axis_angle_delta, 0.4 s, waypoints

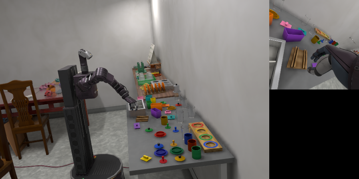R 481 -208 100, 7 -2 -100, 88 -48 7, 25, tips 13 21 104, 20 58 106, 5 58 105, -9 34 56, -18 33 49. Base. Camera 767 -2028 752, -14 96 -25, 99 11 -11

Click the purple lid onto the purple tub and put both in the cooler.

position: 1.7 -8.3 -1.5; rotation: -0.02 0.06 1.00 26.9; gripper: 2.5; thumb: 0.0 0.0 0.0; index: 0.0 0.0 0.0; middle: 0.0 0.0 0.0; ring: 0.0 -0.1 -0.1; little: 0.0 0.0 -0.1
base: 0.0 0.0 0.0
